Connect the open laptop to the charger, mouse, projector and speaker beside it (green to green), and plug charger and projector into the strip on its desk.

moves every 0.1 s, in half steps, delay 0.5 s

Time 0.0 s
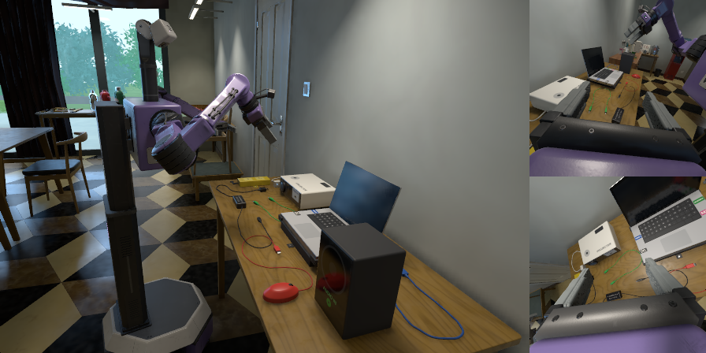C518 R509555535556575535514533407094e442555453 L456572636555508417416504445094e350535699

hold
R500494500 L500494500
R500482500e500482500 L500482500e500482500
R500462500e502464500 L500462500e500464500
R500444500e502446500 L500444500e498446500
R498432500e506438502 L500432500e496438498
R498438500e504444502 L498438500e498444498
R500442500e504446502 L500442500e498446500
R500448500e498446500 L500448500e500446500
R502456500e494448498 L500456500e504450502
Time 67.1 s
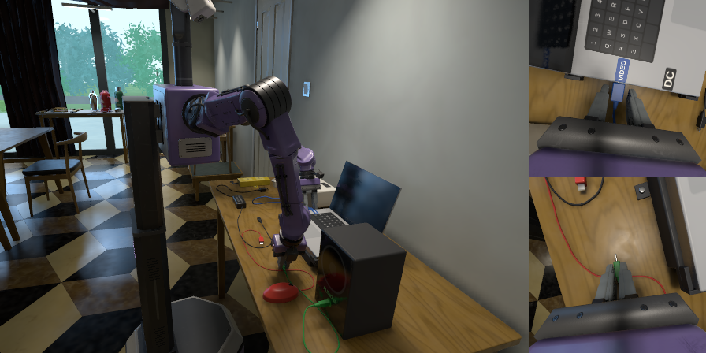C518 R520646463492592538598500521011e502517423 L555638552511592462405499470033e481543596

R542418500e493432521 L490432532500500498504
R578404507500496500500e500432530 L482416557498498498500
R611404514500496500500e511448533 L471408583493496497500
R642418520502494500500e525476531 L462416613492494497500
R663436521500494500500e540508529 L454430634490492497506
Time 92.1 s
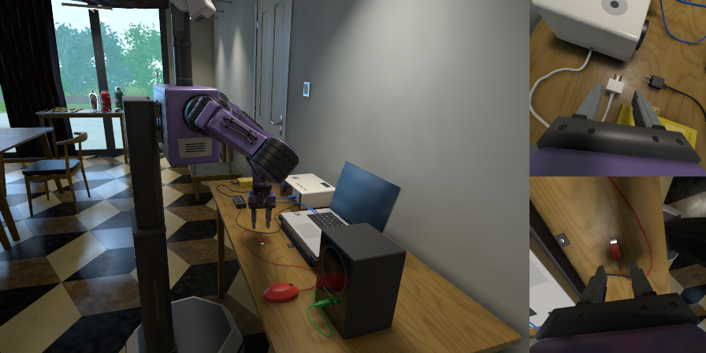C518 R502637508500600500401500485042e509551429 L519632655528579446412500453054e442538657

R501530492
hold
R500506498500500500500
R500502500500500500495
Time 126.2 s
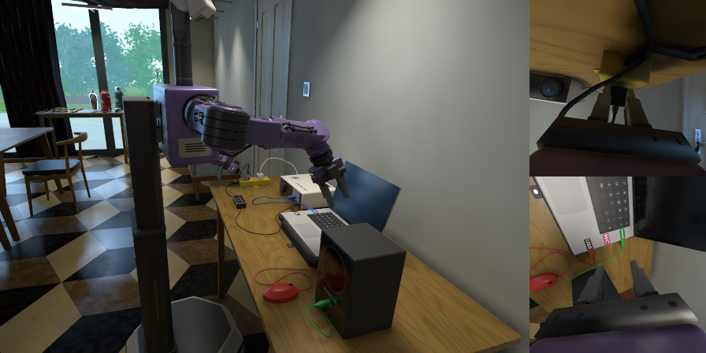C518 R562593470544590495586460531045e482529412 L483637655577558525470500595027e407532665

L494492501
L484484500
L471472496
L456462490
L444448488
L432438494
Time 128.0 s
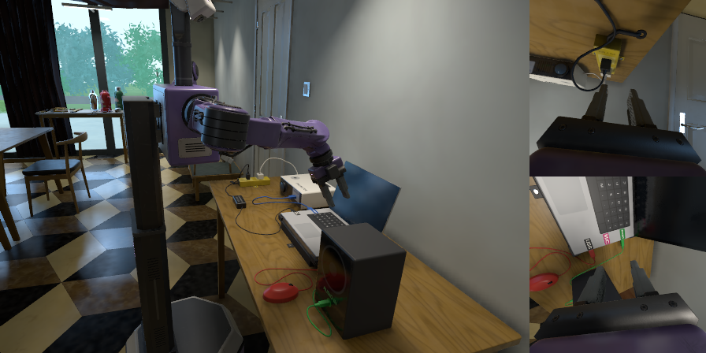C518 R562593470544590495586460531045e482529412 L459615657577558525470500595037e406501658

hold
hold
hold
hold
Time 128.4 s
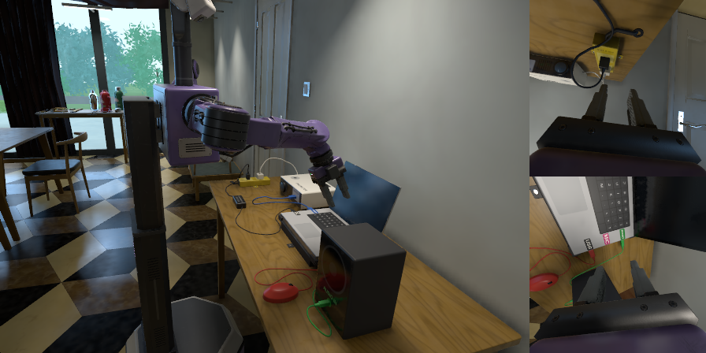C518 R562593470544590495586460531045e482529412 L457614657578558525470500595037e406499657

hold
hold
hold
hold
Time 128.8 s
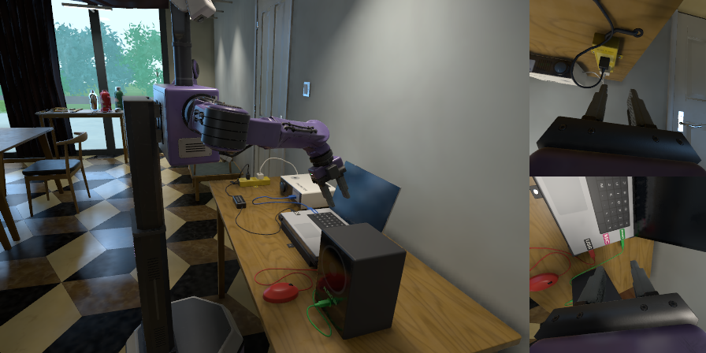C518 R562593470544590495586460531045e482529412 L457614657578558525470500595037e406499657

hold
hold
hold
hold
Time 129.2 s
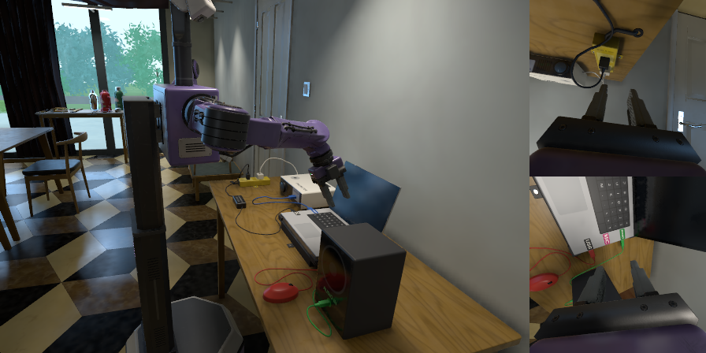C518 R562593470544590495586460531045e482529412 L457614658578558525470500595037e406499657

done
